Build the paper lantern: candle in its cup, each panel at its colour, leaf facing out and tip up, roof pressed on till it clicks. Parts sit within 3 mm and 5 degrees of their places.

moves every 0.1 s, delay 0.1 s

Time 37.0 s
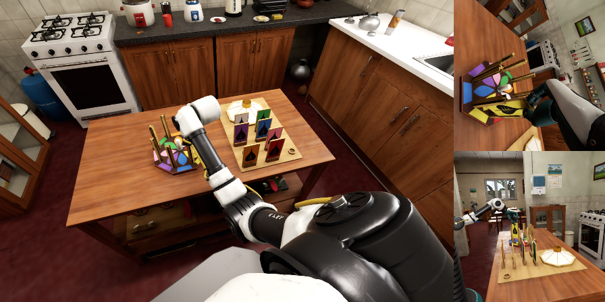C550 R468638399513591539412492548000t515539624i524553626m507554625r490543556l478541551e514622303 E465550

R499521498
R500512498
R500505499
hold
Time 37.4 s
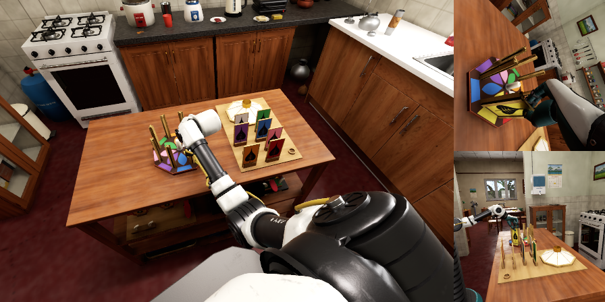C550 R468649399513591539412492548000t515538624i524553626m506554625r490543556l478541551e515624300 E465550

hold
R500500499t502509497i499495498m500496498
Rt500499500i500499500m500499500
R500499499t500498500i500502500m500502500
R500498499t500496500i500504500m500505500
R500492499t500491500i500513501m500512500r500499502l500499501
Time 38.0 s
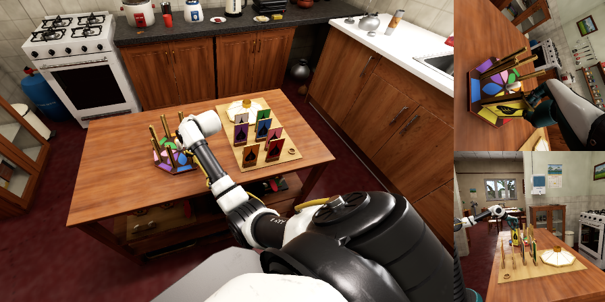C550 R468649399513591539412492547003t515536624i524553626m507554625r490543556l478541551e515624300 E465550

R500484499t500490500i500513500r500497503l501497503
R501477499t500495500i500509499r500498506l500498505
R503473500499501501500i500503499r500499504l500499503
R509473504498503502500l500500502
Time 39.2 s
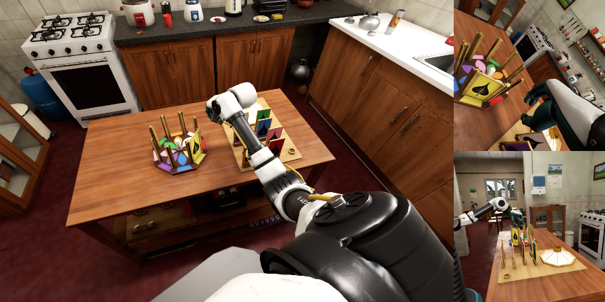C550 R493636411498598519428485568023t515528624i524565625m507566625r490541565l479539559e541616316 E465550

R543498516491511510500
R544498515491511511500
R544498513491512511500
R543497511492512510500
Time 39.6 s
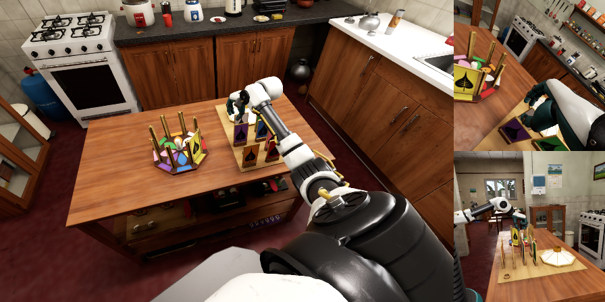C550 R512636418485599507443486581023t515528624i524565625m507566625r490541566l479539560e558607321 E465550

R543496510492511510500
R543496509492511510500
R542496508493512510500
R535497505494510508500
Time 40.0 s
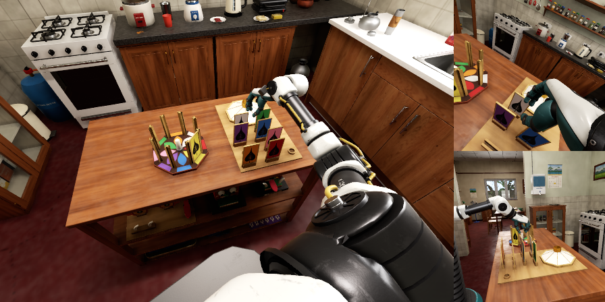C550 R530635423470595498460489591023t515528624i524565625m507566625r490541566l479539560e570598323 E465550

R529497503495508506500
R516497501497505504500
hold
hold
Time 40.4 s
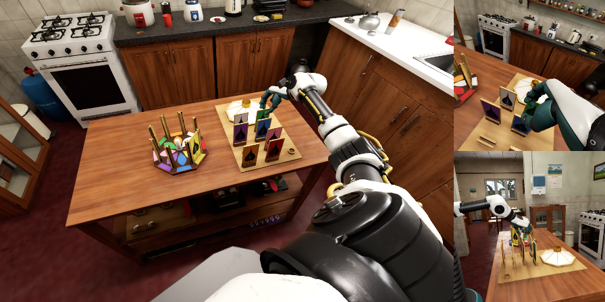C550 R542634425460592495472493596023t515528624i524565625m507566625r490541566l479539560e575593323 E465550

hold
hold
hold
R499499498
hold
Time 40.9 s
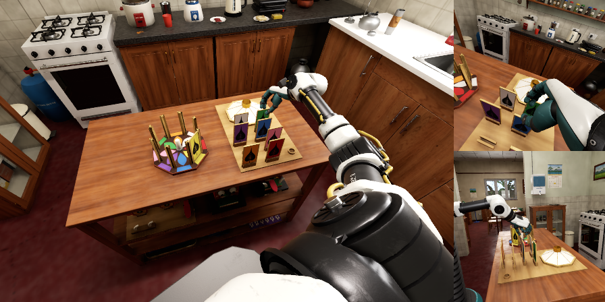C550 R542634425460592495473493596023t515528624i524565625m507566625r490541566l479539560e576593323 E465550

hold
hold
R500510497
R501522497500499499500
R500527497
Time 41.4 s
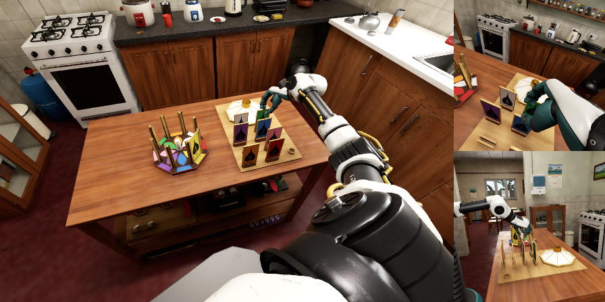C550 R542636424460592495473493596023t515528624i524565625m507566625r490541566l479539560e575594323 E465550

R499525498
R499521499
R500516499
R499508498
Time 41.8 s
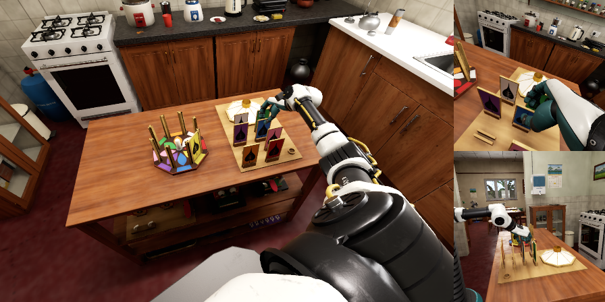C550 R542648424461592495472493596023t515528624i524565625m507566625r490541566l479539560e570597323 E465550

hold
hold
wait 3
R500497498
hold
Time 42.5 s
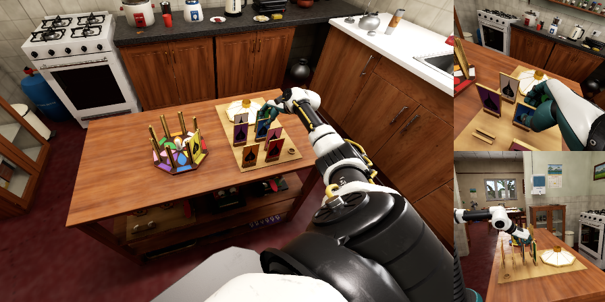C550 R542651424461592495472493596023t515528624i524565625m507566625r490541566l479539560e569598323 E465550

hold
hold
Rt500504500i500496500m500495500
hold
Rt500504500i500495500m500494500
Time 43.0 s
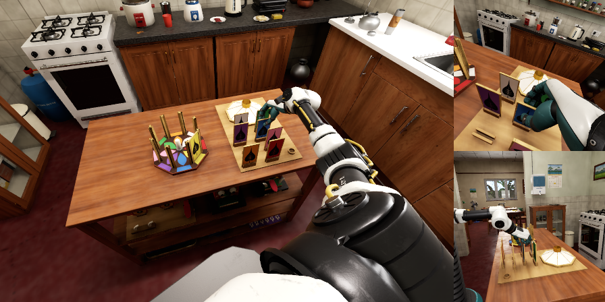C550 R542650424461592495472493596019t515530624i524564625m507564626r490541566l479539560e569598323 E465550

Rt500504500i500495500m500494500
Ri500495500m500494500
Rt500504500i500495500m500494500
Rt500504500i500495500m500494500
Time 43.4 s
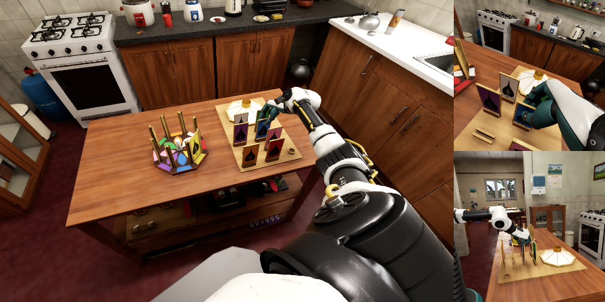C550 R542650424461592495472493596008t515534624i524558625m507556626r490541566l479539560e569598323 E465550

Rt500504500i500495500m500495500
Rt500502500i500495500m500499499
Rt500506498i499498499m499497498l500500499
Rt501513495i498496497m499494496r500500497l501500498
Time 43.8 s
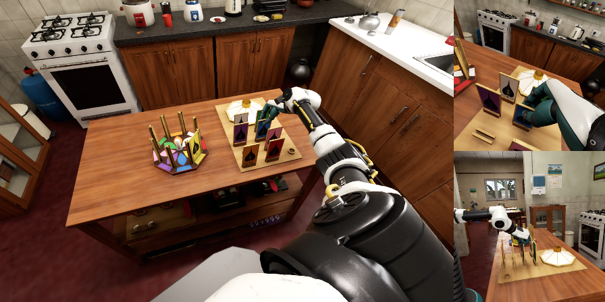C550 R542650424461592495472493596003t515536625i524553626m507553626r490541566l479539560e569598323 E465550

Rt502517493i498494496m499491495l501500497
R499492499t502516494r500500497
R499481498i499492497m499491496r500500497l501500497
R500468498
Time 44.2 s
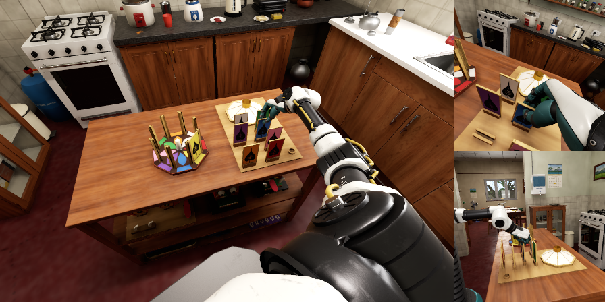C550 R542648424461592495472493596000t515538624i524553625m507553625r490540563l479539557e570598323 E465550

R500457498r500500497l500501498
R500448498i498493498r500500497l500500498
R499446498
R497447498r500501497l500501498
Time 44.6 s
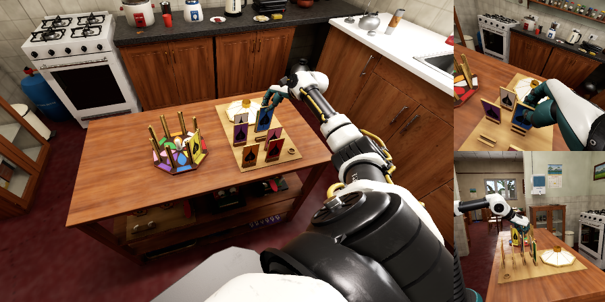C550 R542630424461592495472493596000t515538624i524553625m507552625r491540559l479539554e577592323 E465550

R493451498
R484461496500499500500
R471474495500498500500i498493497r499501499l500501499
R458487492500498500500
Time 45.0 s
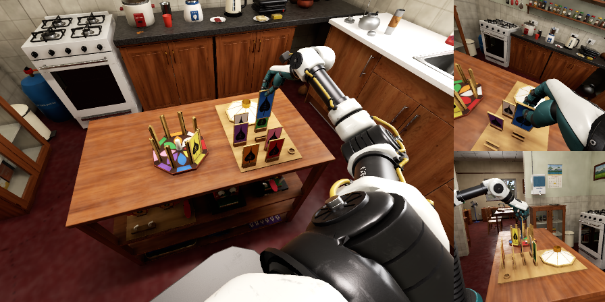C550 R538612423461592495471493596000t515538624i524553625m507552625r491541557l479540552e580585324 E465550

R450495490500498500500
R447499488500498500500
R446500486500498500500
R447499484500498500500
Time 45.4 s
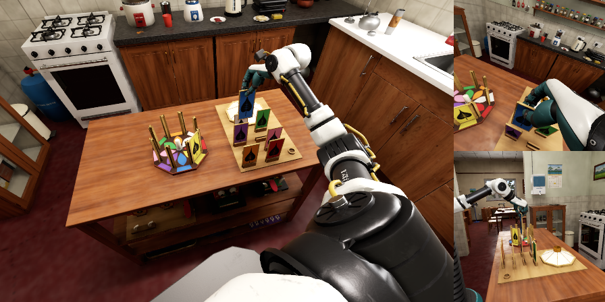C550 R517610419461592494468493595000t515538624i524553625m507552625r490542556l478541551e569593327 E465550

R448499482
R449499480501499500500
R449498477
R450498475
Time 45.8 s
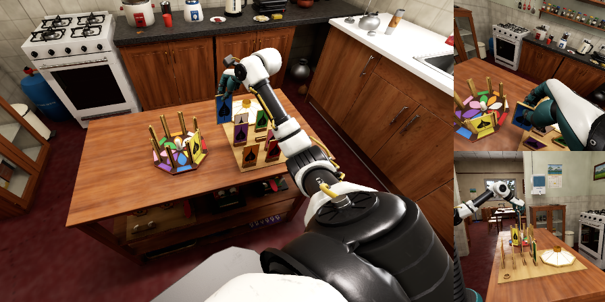C550 R495611412461592494467492594000t515538624i524553625m507552625r490542556l478541551e552604326 E465550

R451498474
R453498472500501500500
R453498470
R455498468501501500500
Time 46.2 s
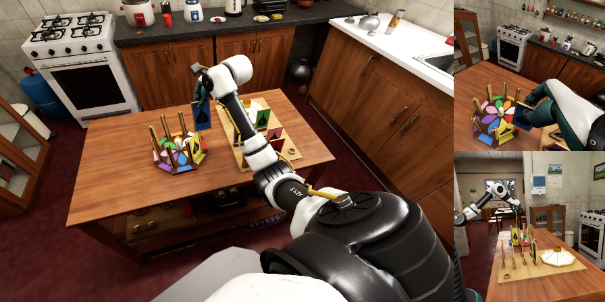C550 R474611401461592494468492594000t515538624i524553625m507552625r490542556l478541551e532612321 E465550

R458496467501501500500
R462496468500502500500
R468496473
R477496480
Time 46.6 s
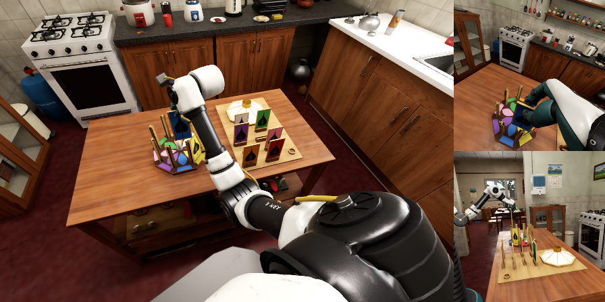C550 R457610388461592496470492595000t515538624i524553625m507552625r490542556l478541551e511616310 E465550

R490497490499500500500
hold
hold
hold
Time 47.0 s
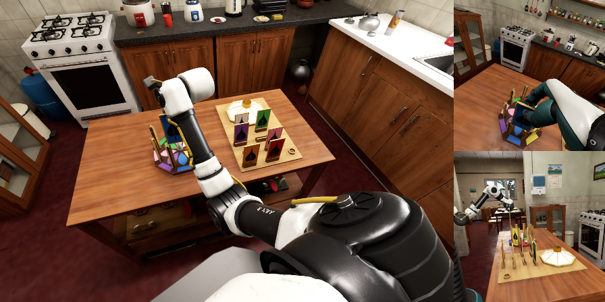C550 R453609385461592495470493595000t515538624i524553625m507552625r490542556l478541551e503616306 E465550

hold
hold
R498499498
hold
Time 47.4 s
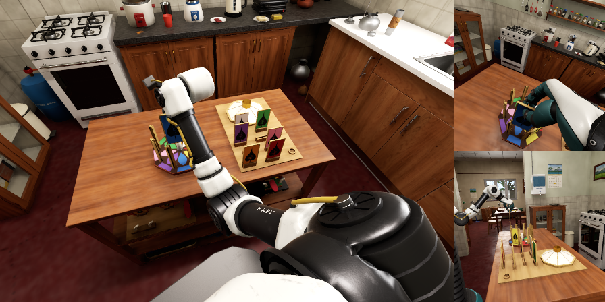C550 R453609385461592495470493595000t515538624i524553625m507552625r490542556l478541551e503616306 E465550

hold
hold
R500501500501500500500
R500504500502499499500t500515494m499492496r500501499l500501499
R500504500
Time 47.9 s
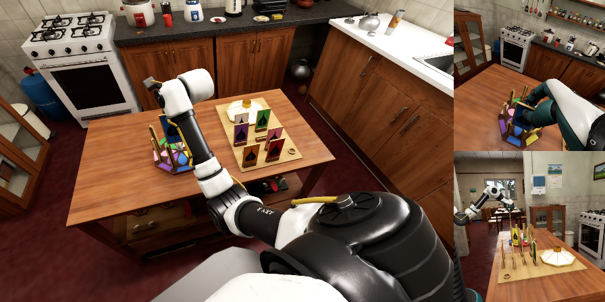C550 R452610386461592496470492595000t515538624i524553625m507552625r490542556l478541551e503616306 E465550

hold
hold
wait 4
R501498498
hold
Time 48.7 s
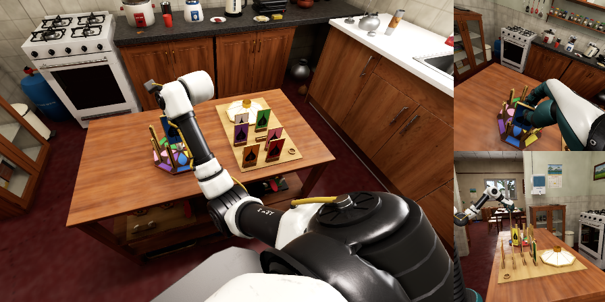C550 R452611386462592496469491595000t515538624i524553625m506552625r490543556l478542551e504617305 E465550

hold
hold
R499499499501500500500
R499501499501501500500
R499503498
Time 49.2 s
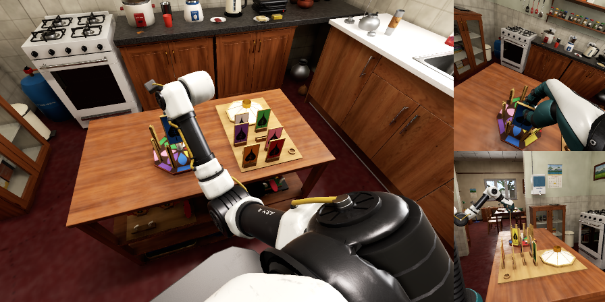C550 R453611386462592496469491595000t515538624i524553625m506552625r490543556l478542550e504617305 E465550

R499503498500501500500
R499503498
R500503498
R500503498
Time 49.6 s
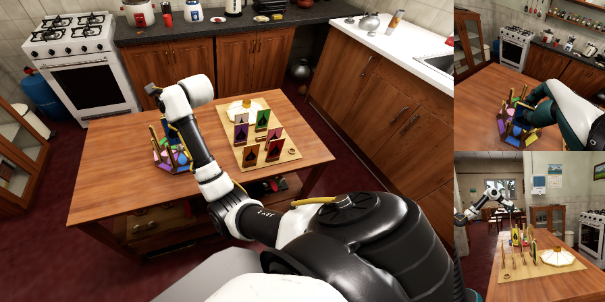C550 R452613386462592497470491595000t515538624i524553625m506552625r490543556l478542550e504618304 E465550

R500503499
R500502499
hold
hold
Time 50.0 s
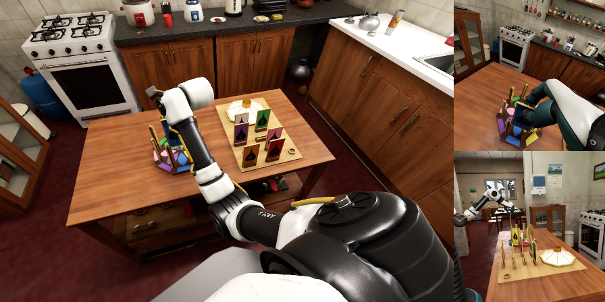C550 R453615386462592497470491595000t515538624i524553625m506552625r490543556l478542550e504618303 E465550

hold
R499510498
R499523498
R499533498
R500538499
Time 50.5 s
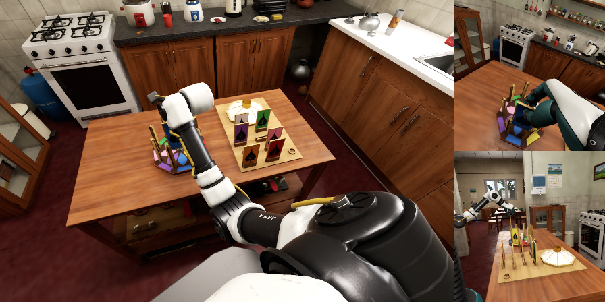C550 R452620386462592497470491595000t515538624i524553625m506552625r490543556l478542550e506620301 E465550

R500541499
R500540498
R500536498
R500529498501501499500
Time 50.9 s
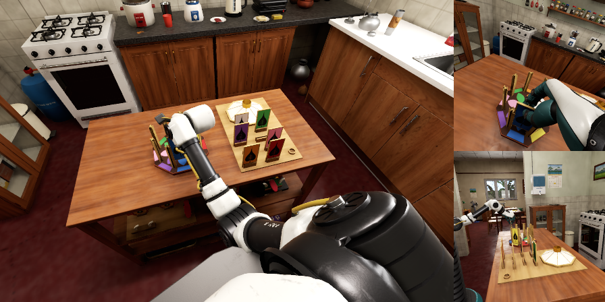C550 R452638386462592497470491595000t515538624i524553625m506552625r490543556l478542550e510624296 E465550

R499520499
R499513499500500500500
R500505499
hold
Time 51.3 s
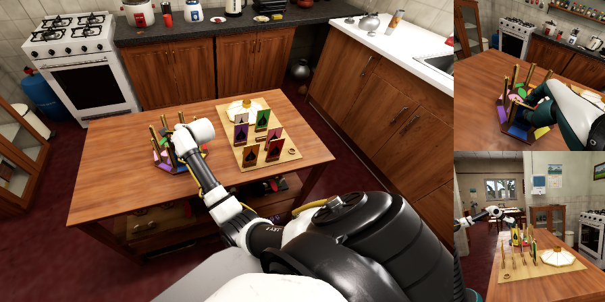C550 R452649386462593497471491595000t515538624i524553625m506552625r490543556l478542550e511625294 E465550

R500500498
hold
Rt501511496i499495498m499494497
Rt500504499i500498499m500498499
R500499499t500499500i500501500m500501500
Rt500497500i500503500m500503500
R499497499t500495500i500505500m500505500
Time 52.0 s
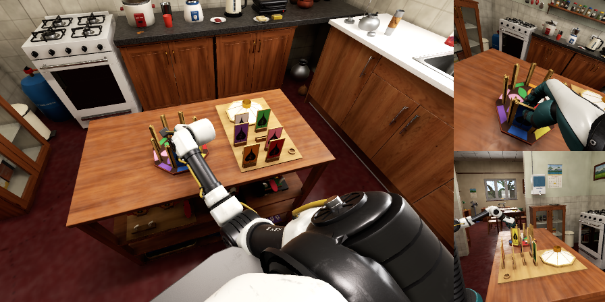C550 R452649386462592497471491595002t515536624i524554625m506553626r490543556l478542550e511625294 E465550

R499491498t500489500i500512500m500514499r500499504l500498503
R500484498t500492501m500511500
R501477499t500496500i500507500r500498507l501498506
R504473499501500499500r500499504l501499503
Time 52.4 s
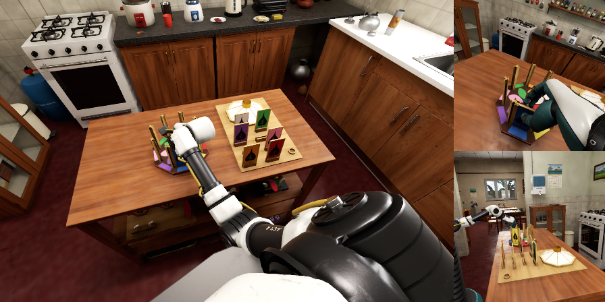C550 R452646386462593497471491595022t515527624i524564625m506565625r490542558l478540553e511625294 E465550

R512473500502501496500t500501500
R522478502502501493500r500500502l500500502
R534486504503501489500r500500502l500500503
R543494504505501486500r500500502l500500502
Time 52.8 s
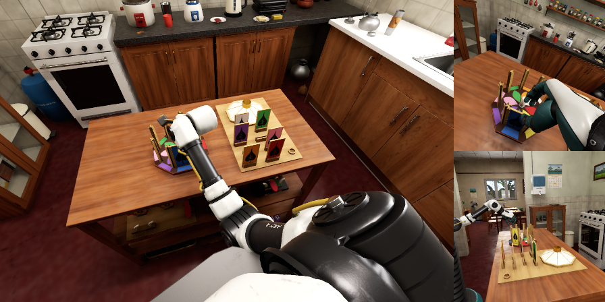C550 R458636386467594500471490595024t515527624i524566625m506566625r490541563l478539556e512624297 E465550

R548499504505502485500r500500502l501500502
R549501504505502485500
R548500504505502485500
R548500503505502484500
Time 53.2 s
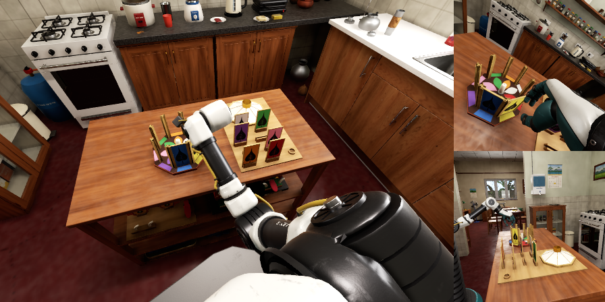C550 R479635389488599507471490595024t515528624i524566625m506566625r490541565l479539559e522626298 E465550

R549500503505502483500
R549499503505502484500
R549499503504502484500
R549499503504502484500
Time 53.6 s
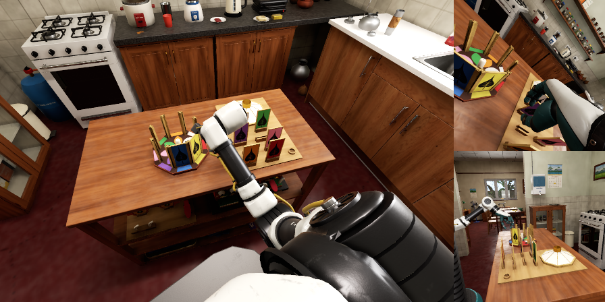C550 R501636391512598514472490595024t515528624i524566625m506566625r490541566l479539559e535627298 E465550

R548499502505502483500
R548499502505502483500
R549498502504502483500
R549498503504502483500
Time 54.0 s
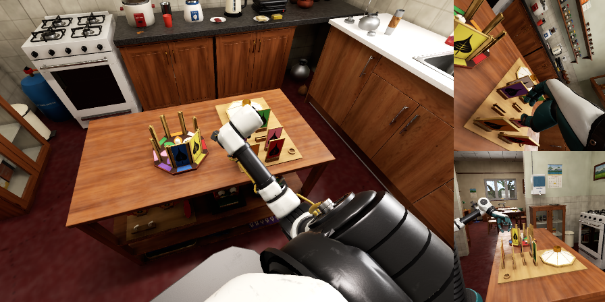C550 R523636393536591520472490596024t515528624i524566625m506566625r490541566l479539559e550625298 E465550

R548497503504501483500
R545498502504501483500
R541497501504502485500
R533498501503502488500
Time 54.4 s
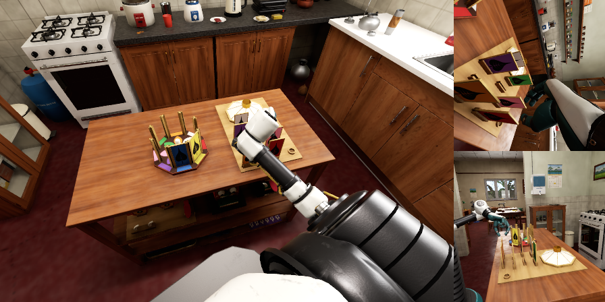C550 R545635394557579523472492596024t515528624i524566625m506566625r490541566l479539559e567620297 E465550

R518498500502501493500
hold
hold
hold
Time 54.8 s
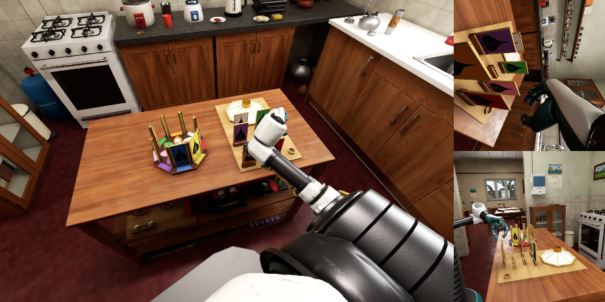C550 R554634395566571525472492596024t515528624i524566625m506566625r490541566l479539559e574617296 E465550

hold
hold
R499499500
R499499501
hold
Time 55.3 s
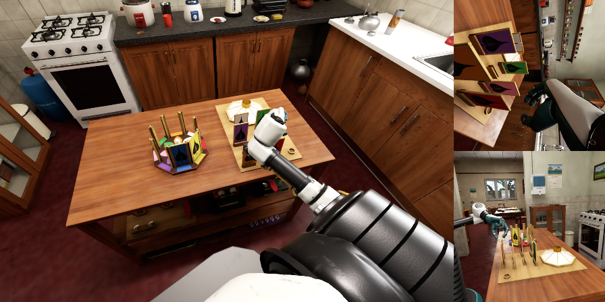C550 R554635395566571525473492596024t515528624i524566625m506566625r490541566l479539559e574617296 E465550

hold
hold
R498511499499500499500
R498524499
R498529499
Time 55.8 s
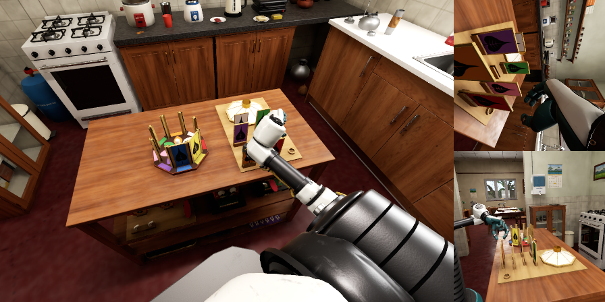C550 R554638395567571524473493596024t515528624i524566625m506566625r490541566l479539559e572618295 E465550

R499527499
R499522499
R499517499
R499508499500500500500
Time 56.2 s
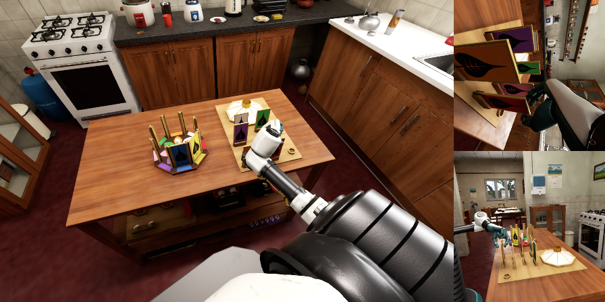C550 R554649395567570524473493596024t515528624i524566625m506566625r490541566l479539559e568622291 E465550

hold
hold
Rt500505500i500496500m500495500
hold
Ri500496500m500495500
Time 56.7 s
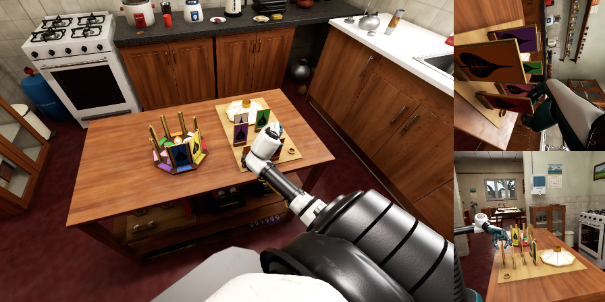C550 R554651395567570524473493596022t515528624i524565625m506565625r490541566l479539559e567623291 E465550

Rt500504500i500496500m500495500
Rt500504500i500496500m500495500
Rt500504500i500496500m500495500
Rt500504500i500496500m500495500
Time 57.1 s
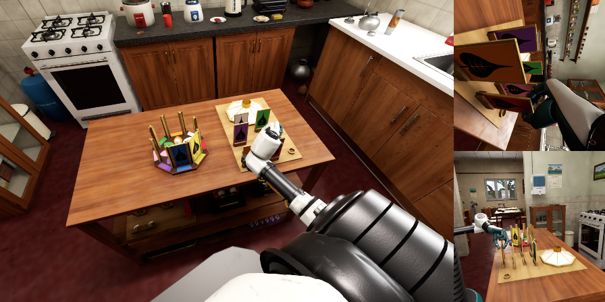C550 R554651395567571524473493596010t515534624i524560625m506558626r490541566l479539559e567622291 E465550

Rt500504500i500496500m500495500
Rt500504500i500495500m500495500
Rt500499500i500495500m500500499
Rt500502499m500498499
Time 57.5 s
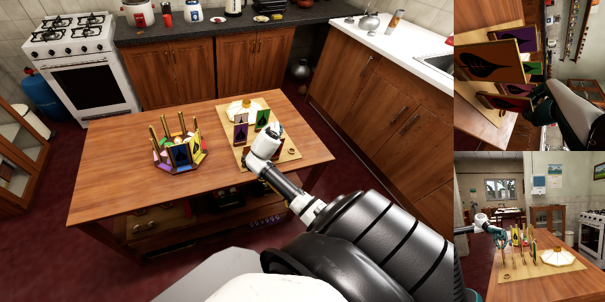C550 R554651395567570524473493596003t515537625i524555625m506554626r490541566l479539559e567622291 E465550

Rt501509497i499498499m500495497l500500499
Rt502517495i498497498m499492497r500500497l500500497
Rt502520493i498494497m499491496
R500497499r500500497
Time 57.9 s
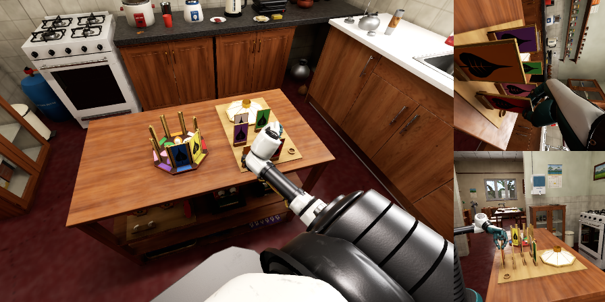C550 R554651395567571524473493596001t515538624i524553625m507553626r490541565l479539558e567622291 E465550

R499488499m499490495r500500497l501501498
R499476500i498493497l501501498
R499462500r500500497l501501498
R499452500r500500497l500500498
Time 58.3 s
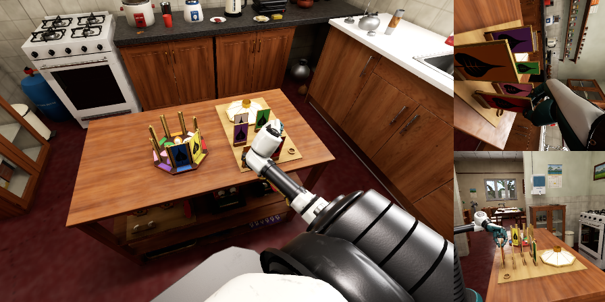C550 R554646395567570524472493596000t515539624i524553625m506554626r490541561l479540555e569621292 E465550

R499448499
R498446500r500501497l500500498
R496448501499499500500
R492453502499497500500
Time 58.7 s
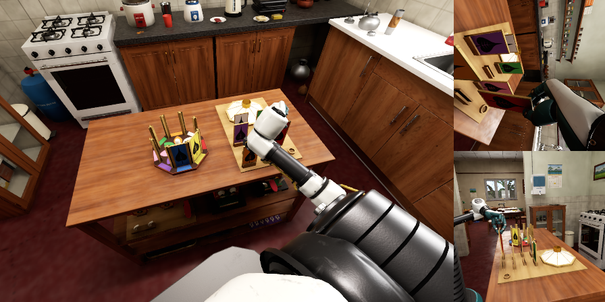C550 R554625395567571524472493596000t515539624i523554625m506553626r490541558l479540553e575614300 E465550

R482466504500493500500r499501499l500501499
R472479508500488501500
R463490511499484501500
R459495513499482501500
